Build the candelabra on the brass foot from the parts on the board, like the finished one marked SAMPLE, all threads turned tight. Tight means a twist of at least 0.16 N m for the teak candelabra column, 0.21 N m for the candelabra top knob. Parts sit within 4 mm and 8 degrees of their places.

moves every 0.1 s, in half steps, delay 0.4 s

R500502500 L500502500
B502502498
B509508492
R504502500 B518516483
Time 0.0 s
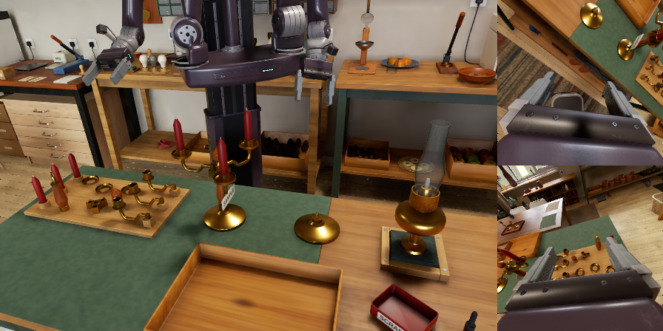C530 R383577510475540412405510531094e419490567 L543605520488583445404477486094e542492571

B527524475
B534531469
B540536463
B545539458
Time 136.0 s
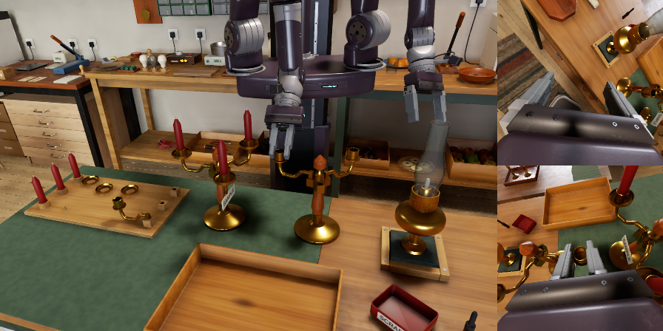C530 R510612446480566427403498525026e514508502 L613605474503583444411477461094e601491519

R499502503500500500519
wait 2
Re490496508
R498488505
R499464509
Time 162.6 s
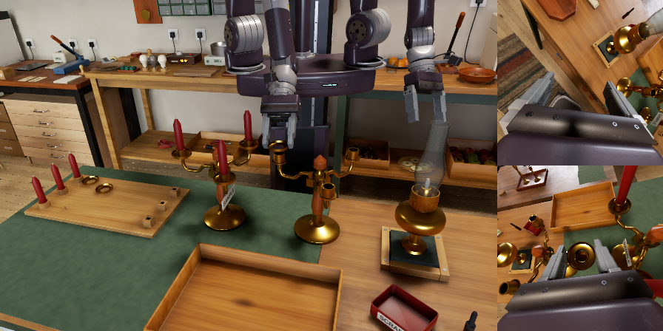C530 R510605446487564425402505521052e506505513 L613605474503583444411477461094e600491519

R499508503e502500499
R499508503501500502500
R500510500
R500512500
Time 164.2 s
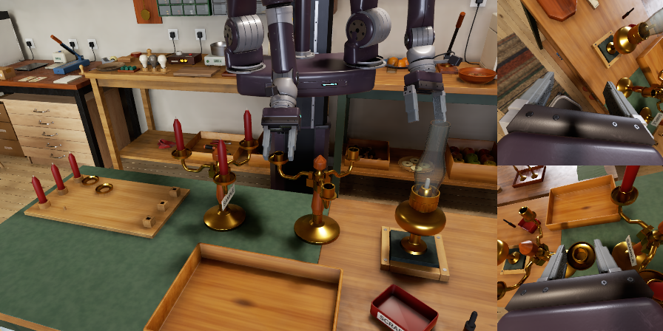C530 R510614445486565425402504521052e509511507 L613605474503583444411477461094e600491519

R498502501500500500514
hold
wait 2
R500488504
R500464511
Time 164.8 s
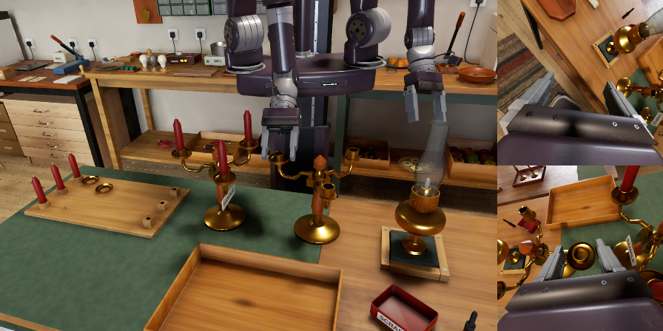C530 R510614446486565425402504521060e509511507 L613605474503583444411477461094e600491519

R494436511499504498500
R482416503500512500500
R461408494500522500500
R440410490502528499500
R419420492503532501503
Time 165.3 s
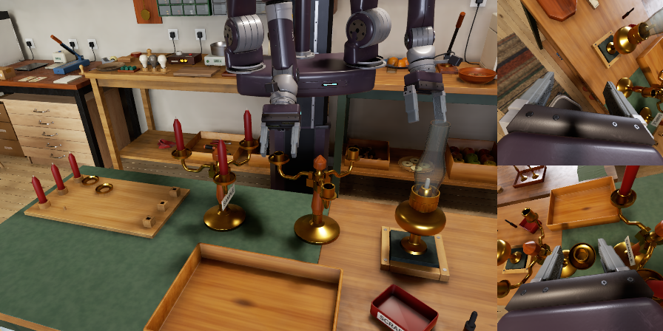C530 R510610446486565425402504521066e508508509 L613605473503583444411477461094e600491519

R404438498501530502500
R405456504501526502500
R416468506501522502500
R419476509501522502500
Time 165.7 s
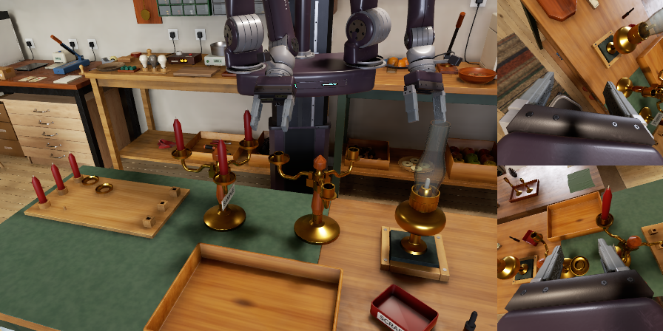C530 R505593446479565427405504531066e502493518 L613605474503583444411477461094e600491519

R411480510500522500500
R396484516501524502503
R385488520499528503500
R385496525501528502500
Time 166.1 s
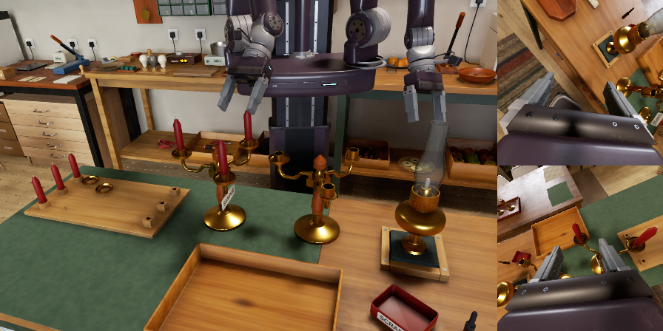C530 R486580446465566433413503549069e495486523 L613605474503583444411477461094e600491519

R391504529501526502500
R404510530501524502500
R421514528501522502500
R421524530501520502500
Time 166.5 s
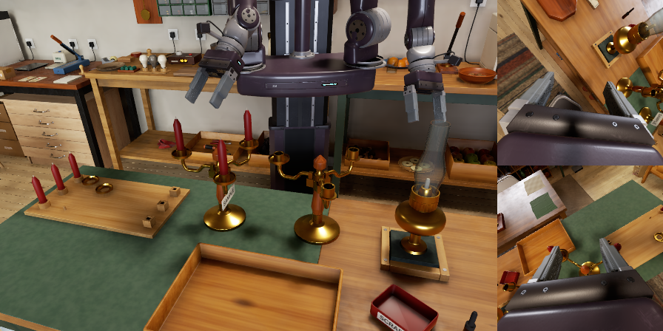C530 R463576449453566441424503565072e490485526 L613605474503583444411477461094e600491519

R412536533501522502500
R404550541501526502500
R406562544501526502500
R414568543501524502500
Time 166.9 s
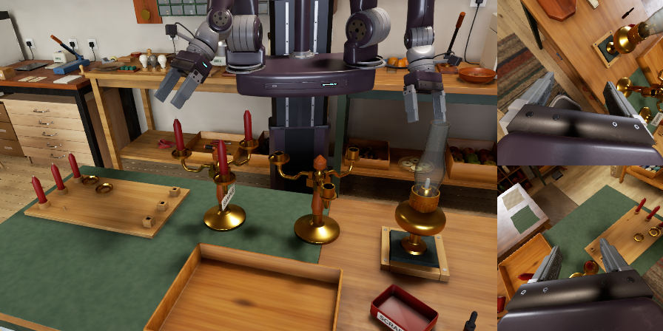C530 R445577454445566449434503575072e486486525 L613605474503583444411477461094e600491519

R425572543501522502500
R437572541501520502500
R449564534499516503500
R451568535498516501500
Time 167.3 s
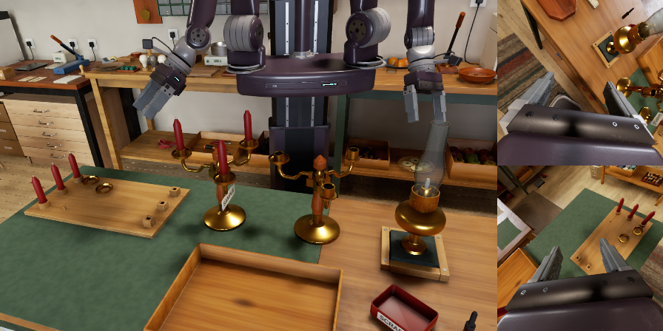C530 R426585461437566460448502585072e479492519 L613605474503583444411477461094e600491519

R445578539500518500500
R437586542501520502500
R435590543501520502500
R435594543500520500500
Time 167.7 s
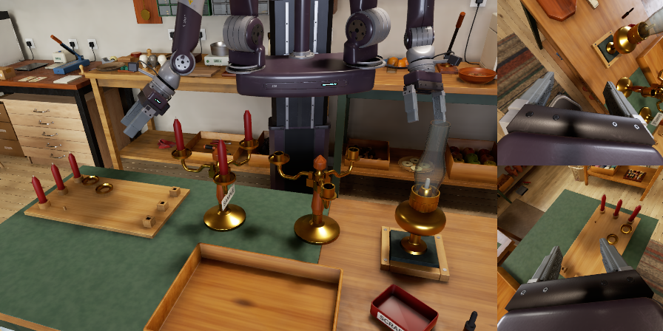C530 R410601470431566471462501593072e469503513 L613605474503583444411477461094e600491519

R435594543500520500500
R439590542501518502500
R442586538501518502500
R453574532500516500500
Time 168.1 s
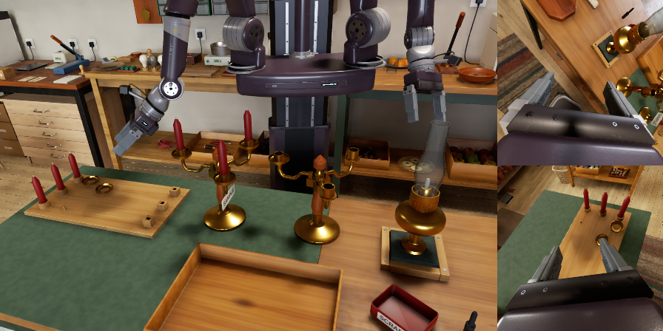C530 R397618478427566481475501597072e458518508 L613605474503583444411477461094e600491519

R465556525500512500500
R481536516
R493516509
R501504504500502500500
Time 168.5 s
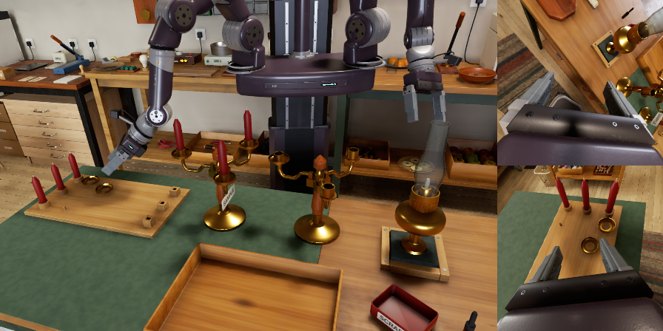C530 R383638486425566491489500599072e446536506 L613605474503583444411477461094e600491519

hold
hold
hold
hold
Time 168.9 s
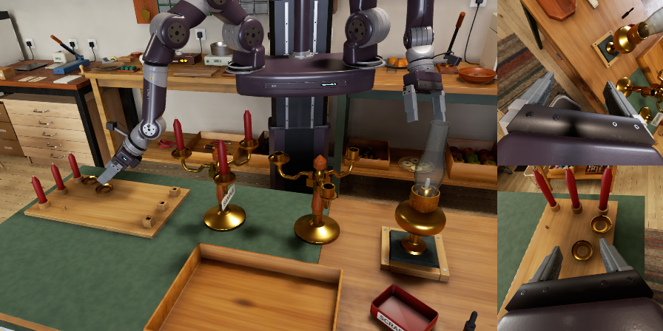C530 R378646490425566495494500600072e441544506 L613605474503583444411477461094e600491519

hold
R503500501
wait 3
R492520501 Le490498513
R482538499
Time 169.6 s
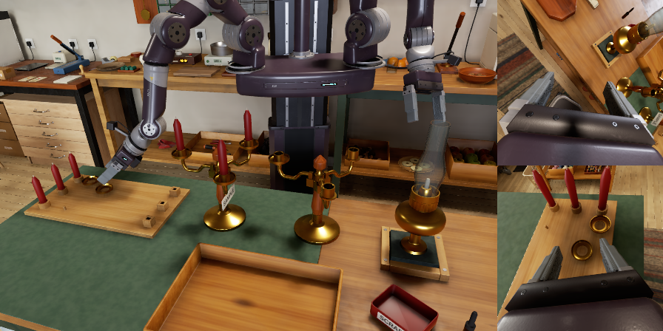C530 R378646490425566496495500600072e442544506 L613605474503583444411477461094e600491519

R480542497501500502500
R482538499
R485534500
R489528500
R494516500
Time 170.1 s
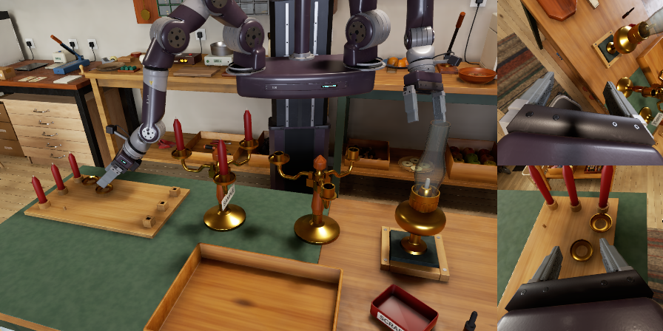C530 R376650489425566496495500600072e440548506 L613605474503583444411477461094e599492520

hold
R503504503499500498460
R503504501499500498460
R501504502500500500460
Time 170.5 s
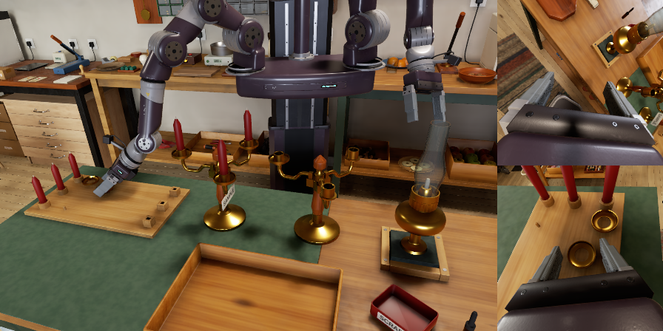C530 R372657489424565496495500600072e438556506 L613605474503583444411477461094e599492520

R501504502500500500490
R501504502497500499490
R501504502499500498490
R501504502500500500500
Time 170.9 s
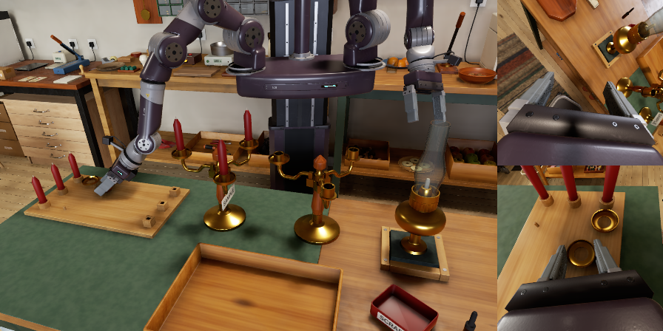C530 R372657489424565496495500600052e438556506 L613605474503583444411477461094e599492520

hold
hold
hold
hold
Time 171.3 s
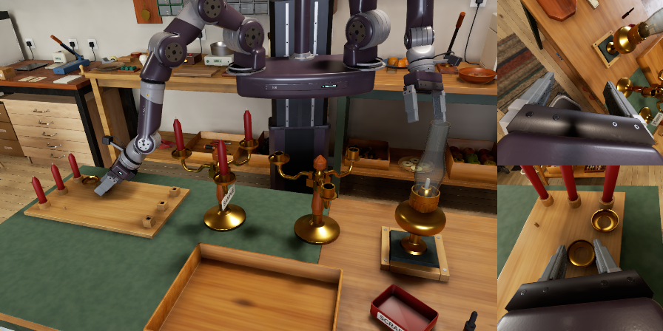C530 R372657489425565496495500600051e438556506 L613605474503583444411477461094e599492520

R502482499
R506456498499498498500
R520432490499496498500
R538418482500494500500
R552408475500490500500
R556404469502488499500
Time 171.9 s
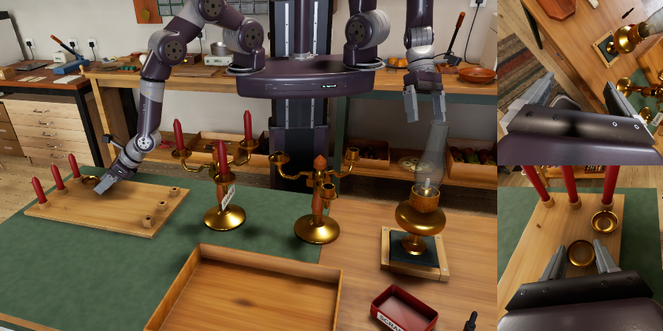C530 R372654489424565496495500600051e438555506 L613605474503583444411477461094e599492520

R560406467502488499500
R563406464500488500500
R565410463500488500500
R565412463502488499500
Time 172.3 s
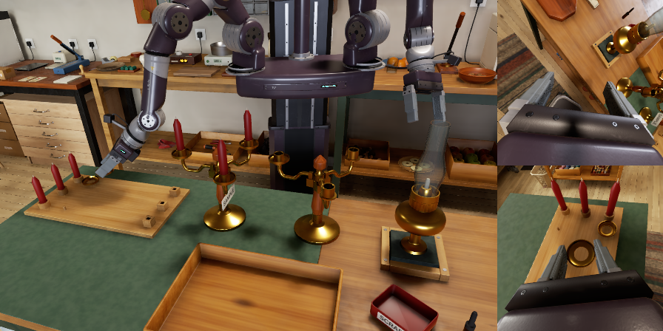C530 R380636484425566491488500599051e444538506 L613605474503583444411477461094e599492520

R568414460502488499500
R570418459499488498500
R562428462499488498500
R557436464502488499500
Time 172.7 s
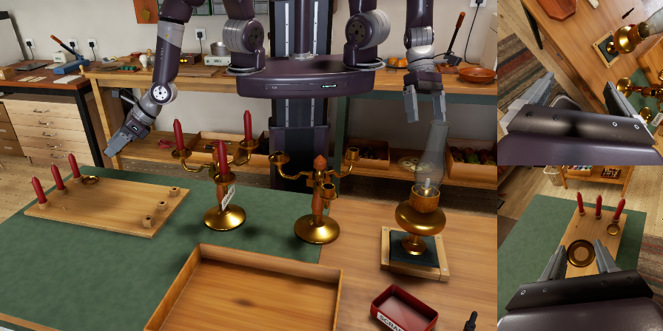C530 R394616476426566485479500598051e456519507 L613605474503583444411477461094e599492520

R559438465502490499500
R565438463500488500500
R574438459500486500500
R585440455499486498500
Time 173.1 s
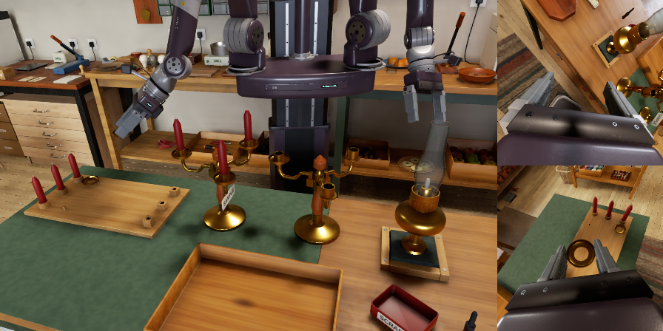C530 R408599468428566478471499596051e469504510 L613605474503583444411477461094e599492520

R595446453501484497500
R598456454502482499500
R593470458502484499500
R586482463501486497500
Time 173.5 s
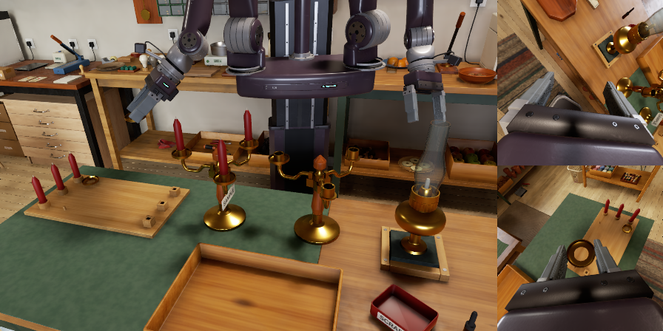C530 R422585459430566472462499593051e478494514 L613605474503583444411477461094e599492520

R582492467499486498500
R580496468499486498500
R589500464501486497500
R602504459501484497500
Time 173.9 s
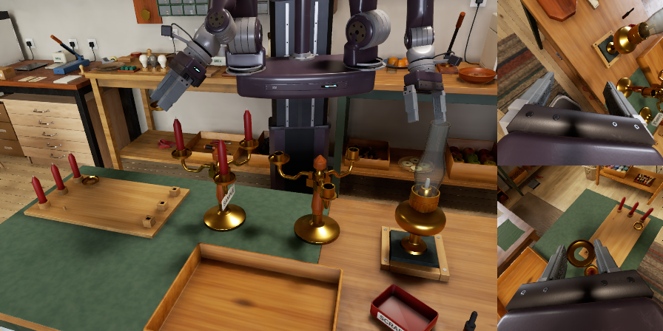C530 R443576450434566465452498588051e486488517 L613605474503583444411477461094e599492520

R609508454500482500500
R610512451500482500500
R604516454499484498500
R595518457499484498500
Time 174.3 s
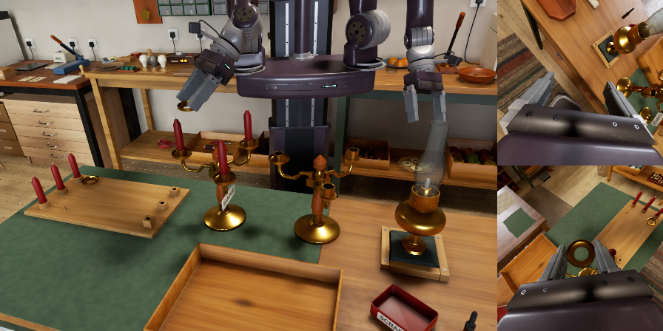C530 R461575442438567459444498583051e492487515 L613605474503583444411477461094e599492520

R584518462501486497500
R575518468501486497500
R580522463499486498500
R592528456500484500500
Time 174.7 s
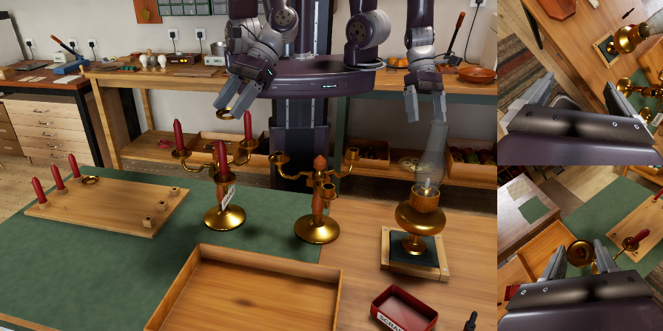C530 R484577432443567452434498575051e501491508 L613605474503583444411477461094e599492520

R600536453500482500500
R601542451499482498500
R597548452499482498500
R592556454499482498500
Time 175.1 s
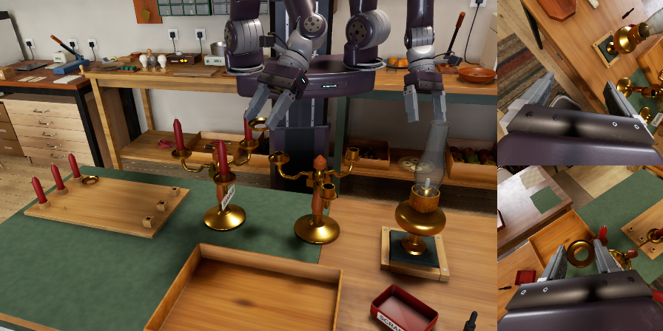C530 R499580424448568448428498570051e509496501 L613605474503583444411477461094e599492520

R579560460499484498500
R561562469499486498500
R535558484
R511548496
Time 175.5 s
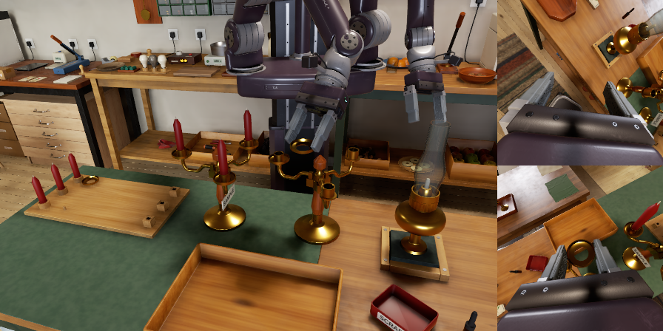C530 R523591412455568442420497559051e520506492 L613605473503583444411477461094e599492520

R501528502
hold
hold
hold
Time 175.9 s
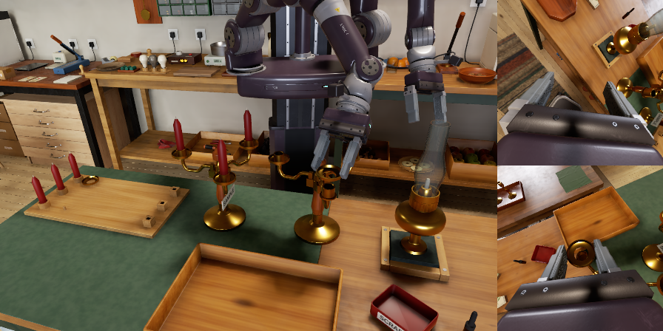C530 R534603406460568439415498553051e528519486 L613605473503583444411477461094e599492520

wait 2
R496502501
R494502502
hold
R497500503
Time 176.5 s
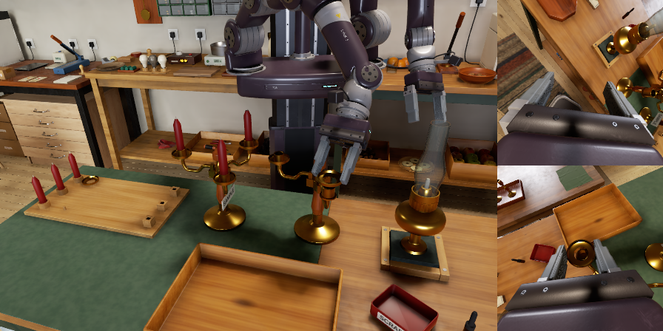C530 R534605406460568439415498553051e528521486 L613605473503583444411477461094e599492520

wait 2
R499504503
R498508501498498501500
R500510500
R500512500
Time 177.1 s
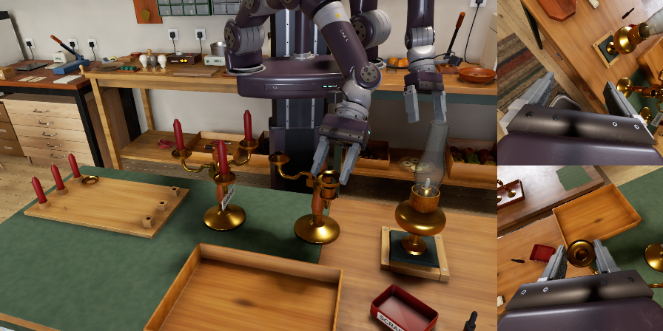C530 R533605406460568439415498553051e528521485 L613605474503583444411477461094e599492520

R500510500
R499508503
R499508503
R499510503
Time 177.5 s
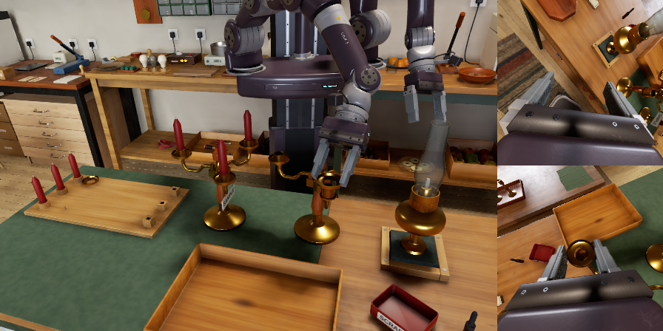C530 R534607406460568438415498552051e528522485 L613605474503583444411477461094e599492520

R499510503
R499512503
R499512503
R499512503
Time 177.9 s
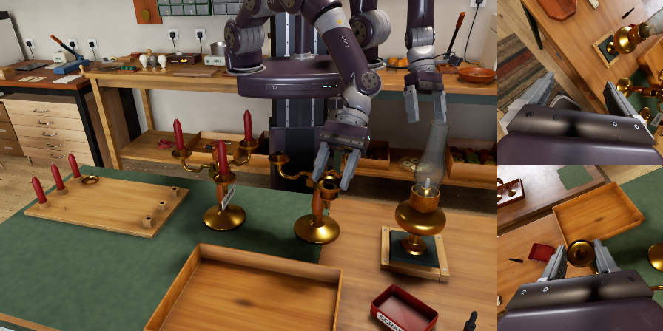C530 R534609406460568438415498552051e529524485 L613605474503583444411477461094e599492520

R497512503
R497512503
R499512503
R499510503
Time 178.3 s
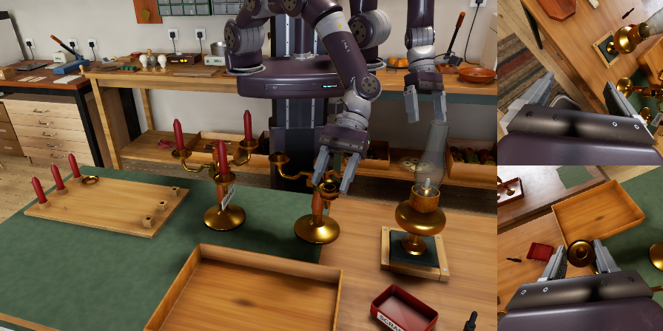C530 R534611406460568438415498552051e529525484 L613605474503583444411477461094e599492520

hold
R498504501
hold
hold
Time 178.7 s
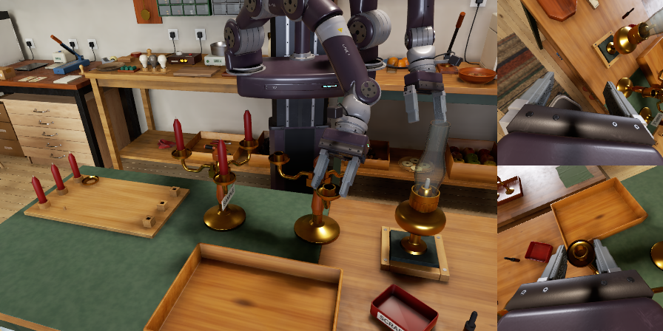C530 R534614406460568438415498552051e530527484 L613605474503583444411477461094e599492520

R497500503500500500514
hold
R498502501
hold
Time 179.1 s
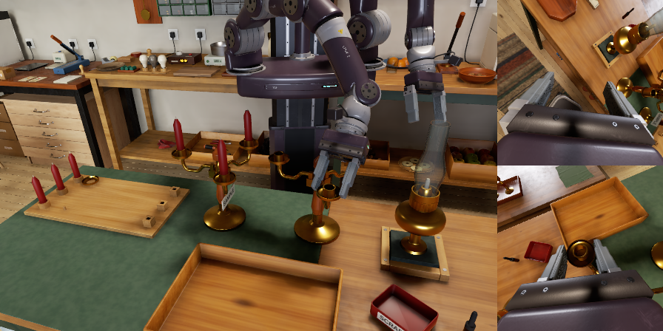C530 R534614406460568438415498552051e530528484 L613605474503583444411477461094e599492520

R499496503
R501474508
R498452516500502500500
R478438531500506500500
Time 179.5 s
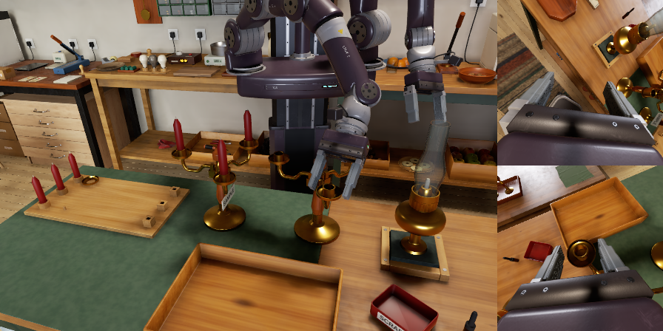C530 R534614406460568438415498552065e530528484 L613605474503583444411477461094e599492520

R453434543498510501500
R430436550499514503500
R413442552501518502500
R405450553501518502500
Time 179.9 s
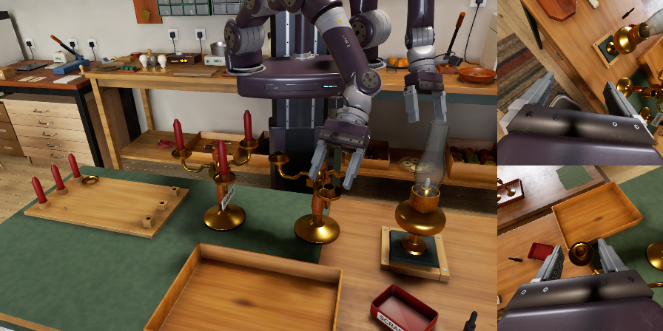C530 R534607408459568439415498553065e529523485 L613605473503583444411477461094e599492520

R404456556499518503503
R402460557499518503500
R401462555499518503500
R410468549501518502500
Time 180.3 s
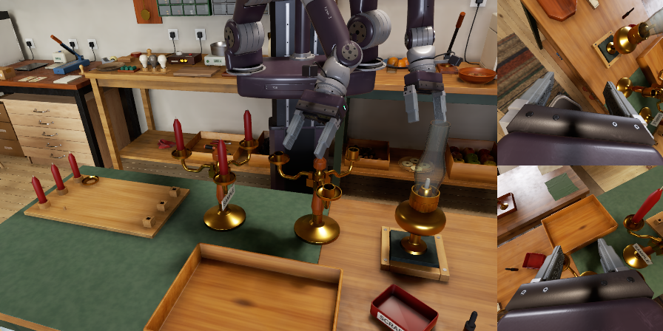C530 R519593418453567442421498561065e521508493 L613605474502583444411477461094e599492520

R418474544501516502500
R420478543501514502500
R418480542499514503503
R408482546499516503500
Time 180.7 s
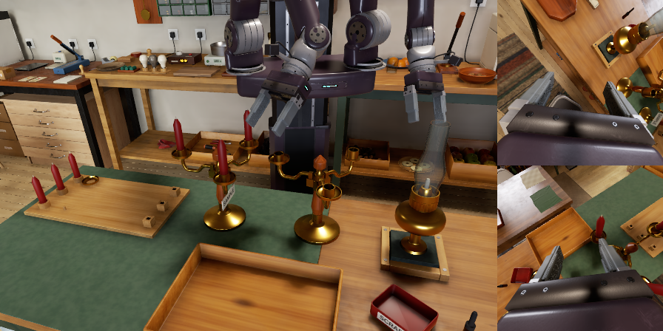C530 R499584430446566447429498570068e511497502 L613605474502583444411477461094e599492520

R398482552499518503500
R394488551499518503500
R391494550499518503500
R396500548499518503500e468486517 Le495496504
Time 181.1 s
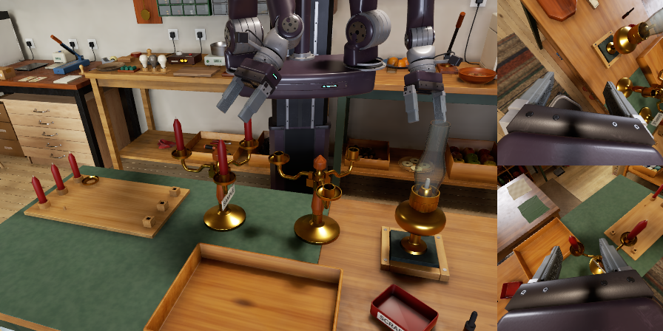C530 R484580437441565452435498576071e502491509 L613605474502583444411477461094e599492520

R403504543499518503500e471490509
R414508537501516502500e474498506
R423512533501514502500e478504505
R418520537499514503500e473508498 Le499494498
